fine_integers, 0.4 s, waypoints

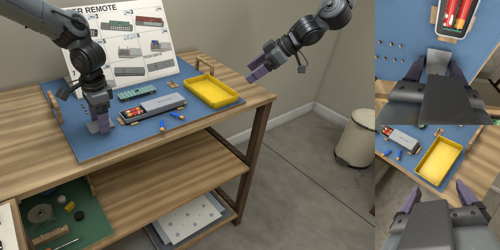R 164 -310 127, 49 45 -74, 67 -74 -1, 90. L 282 184 27, 0 0 -100, -100 0 0, 66. Base. Camera -412 356 530, 65 -47 -60, -56 -83 4
16444,-31050,12692,-25294,-9746,-9666,8968,28228,18401,2717,-22232,22179,-26,6594,0,0,0

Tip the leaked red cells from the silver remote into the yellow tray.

16444,-31046,12677,-25294,-9748,-9664,8968,28254,17264,6066,-22222,22163,-40,6894,4,-3,-1
